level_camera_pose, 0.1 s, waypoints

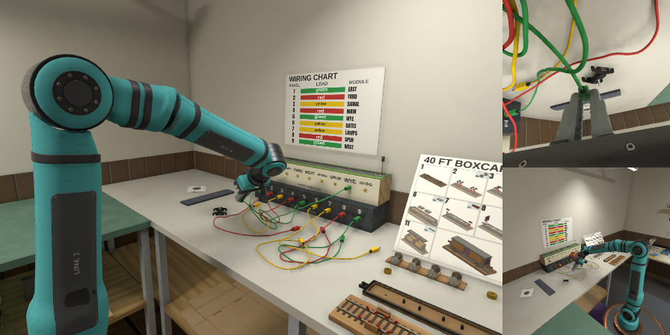R -38 328 1001, -44 71 55, -79 -1 -61, 11. Camera 417, 0 21 98, 100 0 0
R490582500456571555421499439011

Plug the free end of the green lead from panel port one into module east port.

R492577506469571564410500456000
